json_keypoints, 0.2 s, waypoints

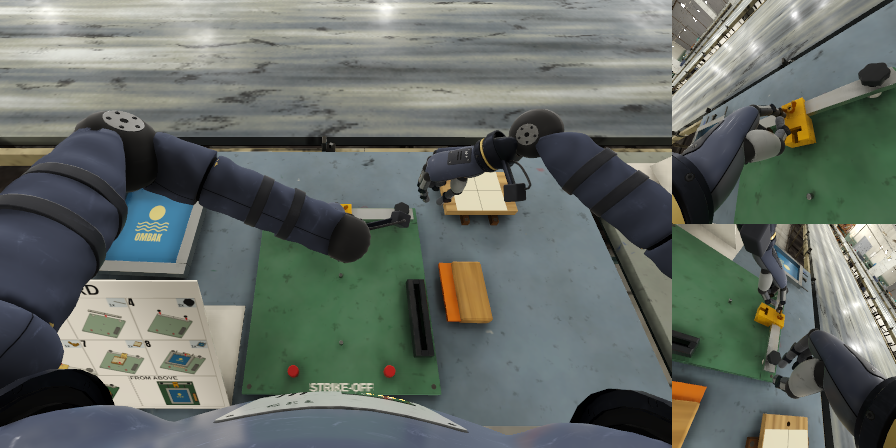R 511 -187 139, 0 0 -100, 23 97 0, 5, tips 15 33 125, 16 60 126, 6 44 74, -10 40 66, -22 39 60. L 450 14 70, 0 0 -100, -94 -33 0, 0, tips 33 -78 94, 30 -108 122, 5 -40 64, -10 -38 59, -22 -38 55. Base. Head 2 60. Camera 116 2 704, 50 2 -86, 3 -100 0
{"right": {"points": [510.5, -186.7, 258.7, 508.3, -198.6, 138.7, 513.9, -174.7, 138.7], "thumb": [15.1, 32.5, 124.7], "index": [15.7, 60.4, 125.6], "middle": [6.3, 43.8, 74.0], "ring": [-9.9, 40.2, 65.9], "little": [-21.5, 39.2, 59.6]}, "left": {"points": [450.5, 14.4, 189.6, 441.0, 10.6, 69.7, 459.9, 17.2, 69.6], "thumb": [32.5, -78.2, 94.1], "index": [30.1, -107.9, 121.8], "middle": [5.4, -40.4, 63.5], "ring": [-9.8, -38.0, 58.6], "little": [-22.2, -37.5, 54.7]}, "base": [0.0, 0.0, 0.000], "head": [0.033, 1.046]}

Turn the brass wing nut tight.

{"right": {"points": [511.7, -185.7, 257.5, 509.3, -197.8, 137.5, 515.0, -173.6, 137.6], "thumb": [15.3, 32.2, 124.7], "index": [15.3, 61.3, 125.3], "middle": [6.3, 43.7, 74.6], "ring": [-9.9, 40.2, 66.5], "little": [-21.3, 39.3, 60.3]}, "left": {"points": [472.8, 11.7, 189.5, 464.3, 8.1, 69.4, 483.0, 15.2, 69.6], "thumb": [32.4, -78.1, 94.0], "index": [28.1, -107.9, 121.8], "middle": [5.4, -40.4, 63.4], "ring": [-9.8, -38.0, 58.5], "little": [-21.6, -37.8, 54.7]}, "head": [0.030, 1.044]}
